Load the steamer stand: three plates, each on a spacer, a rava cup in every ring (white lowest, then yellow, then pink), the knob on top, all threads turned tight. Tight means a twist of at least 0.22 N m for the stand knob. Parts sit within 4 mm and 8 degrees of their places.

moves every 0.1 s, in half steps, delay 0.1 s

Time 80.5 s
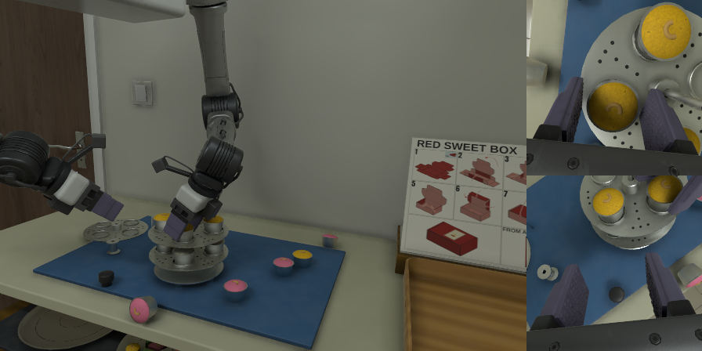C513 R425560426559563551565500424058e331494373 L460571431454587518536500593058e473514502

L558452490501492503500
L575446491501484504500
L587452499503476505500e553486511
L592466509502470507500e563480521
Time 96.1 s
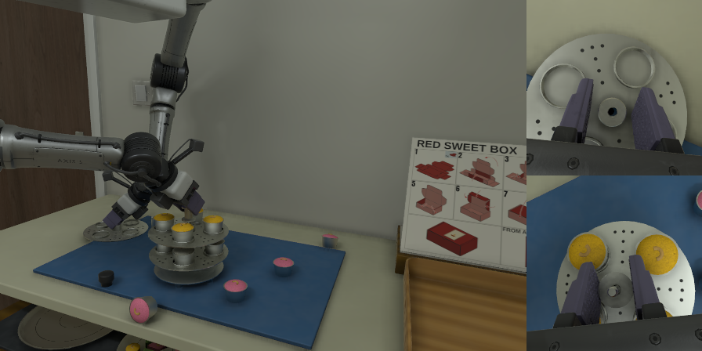C513 R463565448542571557581500441031e369515391 L392597504429571507510500599041e429489532

hold
L499500502
R500500500500500500510 L500500500501502498482
hold
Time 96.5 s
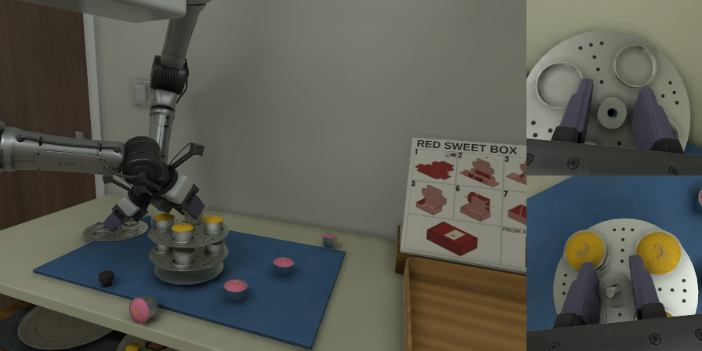C513 R463567448542571557581500441031e370515390 L392599504430571507510500599041e429490531

L500500500500500500500
hold
hold
hold
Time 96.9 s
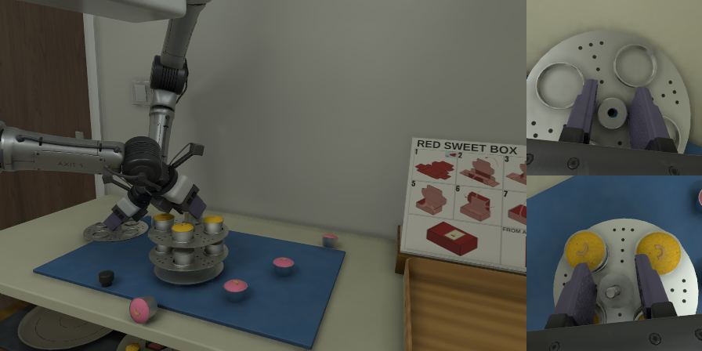C513 R463567448542571557581500441041e370515390 L392599504430571507511500599029e429490531

hold
hold
R498496499 L500500500500500500495
R497478495
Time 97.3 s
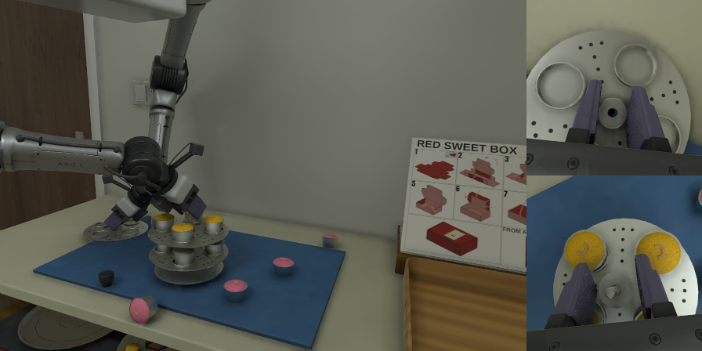C513 R463566448542571557581500441041e370515390 L392599504430571507511500599027e429490531

R495460484503498499500
R487460456506496496500
R476476427508492494523 L500496500
R468502412511490493500e480494386 L498480499
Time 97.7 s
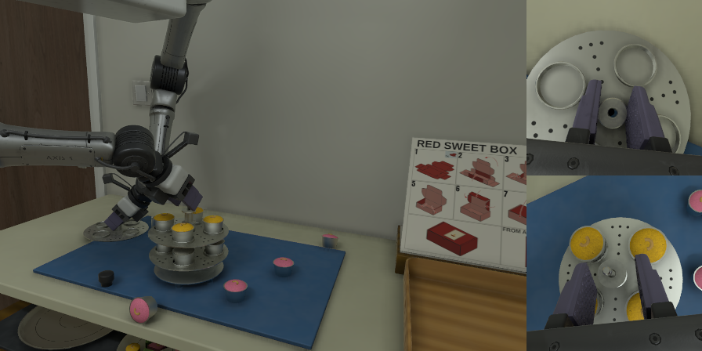C513 R460559441542568560582500443041e367515386 L392599504430571507511500599027e429490531

R470526410511490493500e489490379 L498460499
R472544413511492493500 L500440500
R472550417510492495500 L503424499
R472558419510492495500 L514414490500496500500
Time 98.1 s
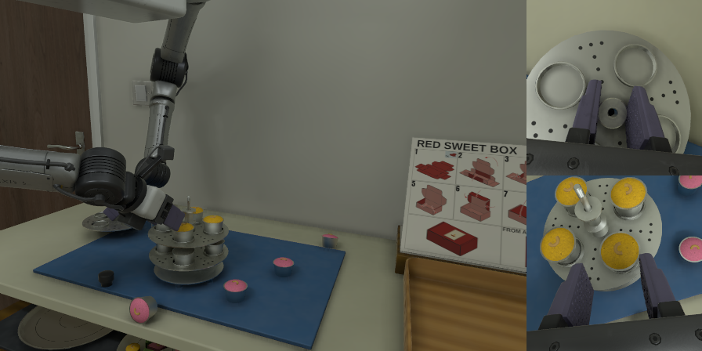C513 R454565422541561568586500448052e364513362 L392589504430571507511500599027e428485536

R474564424510494495500 L527416475500494500500
R477570429508494494500 L542424461499490502500
R480572439508494496500 L552434450499488502500
R488564460507496498500 L560444444500488500500
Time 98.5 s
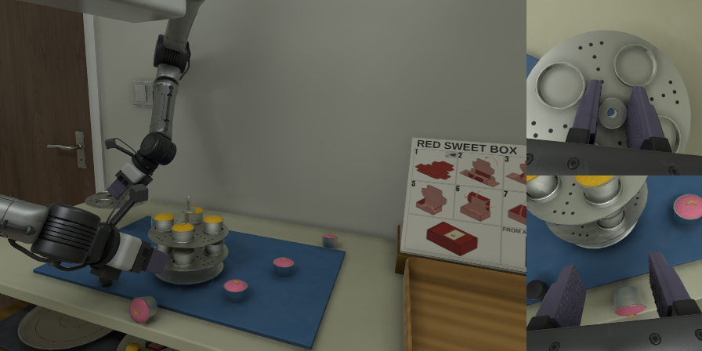C513 R448580406539555573588500453064e367509346 L399571498430571504505500600027e429474545

R492550479505498497500 L563448443500488500500
R496528492 L564454439500488500500
R498510499 L567458438500486500500
L568462434499486502500
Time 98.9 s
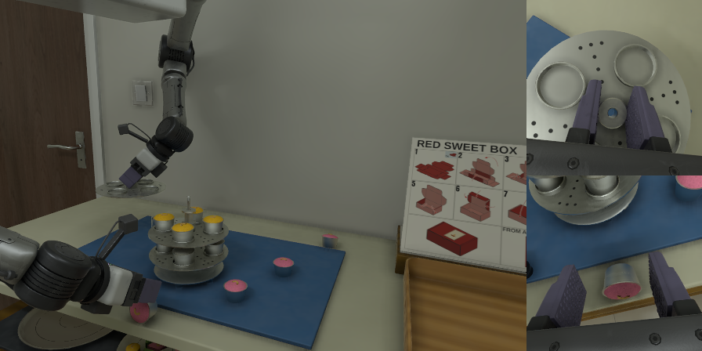C513 R447589402539552576589500454064e369511349 L413560485430571497496500600027e431474546

R500500500 L569464436499488502500
L570468434500488500500e510538476
L570470434500488500500
L570472434500488500500
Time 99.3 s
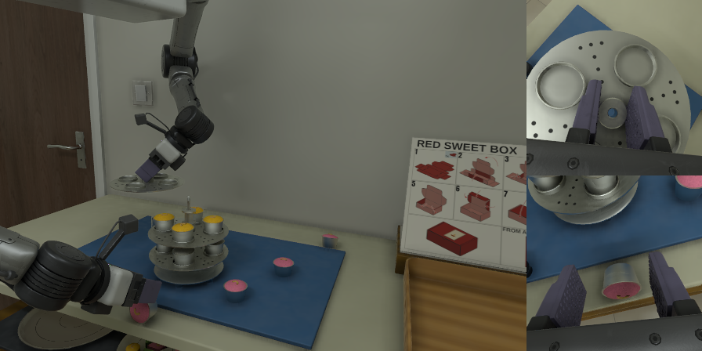C513 R447589402539553575589500454064e369511349 L428553471430571491487500599027e434480543

L572476435500488500500
L572480433500486500500
L573484431500486500500
L572490433500486500500
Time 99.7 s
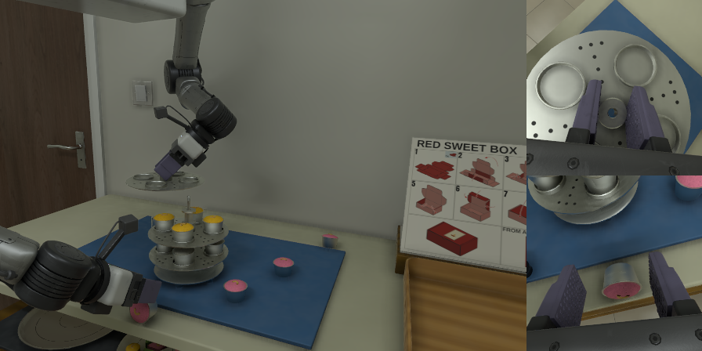C513 R447589402539553575589500454064e369511349 L443548457431571484477500597027e439491535

L569500436500486500500
L553514452500488500500
L533524469498492499500
L515518486
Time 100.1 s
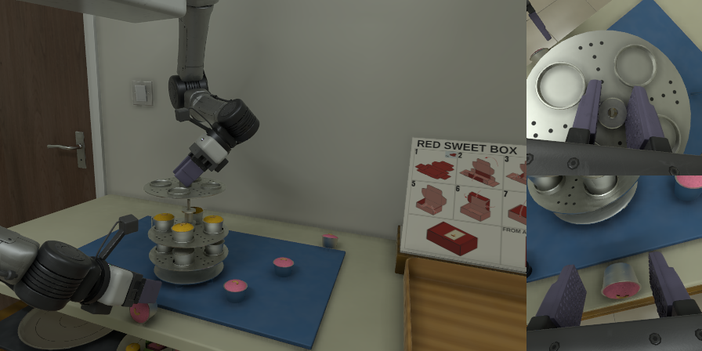C513 R447589402539553575589500454064e369511349 L457550444433571477468500595027e446502523

hold
hold
hold
L500500500
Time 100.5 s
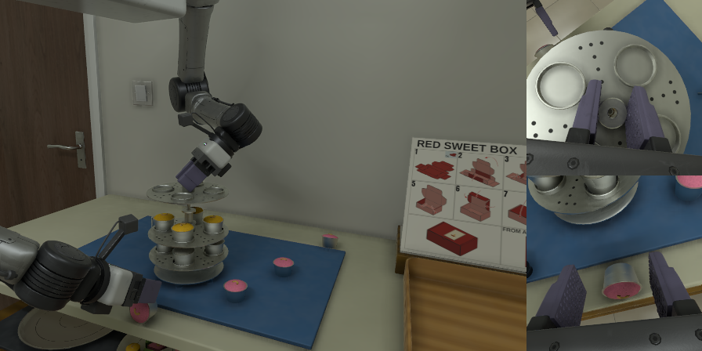C513 R447589402539553575589500454064e369511349 L457551444433571477468500595027e446503523

hold
L502504501
L500508500500498500500
L500510500
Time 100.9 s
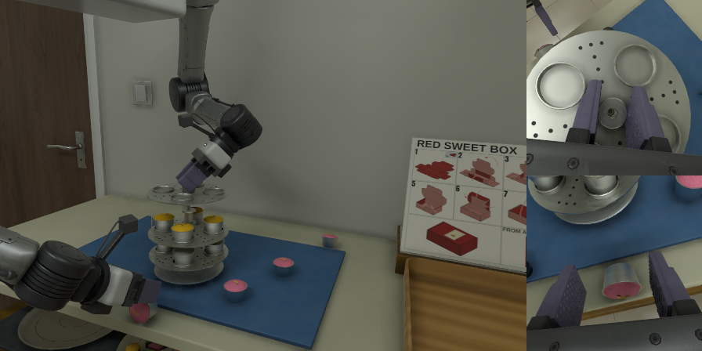C513 R447589402539553575589500454064e369511349 L458551444433571477468500595027e446503523

L500512500
L500512500501500498500
L499510497502500494500
L499510497503500490500
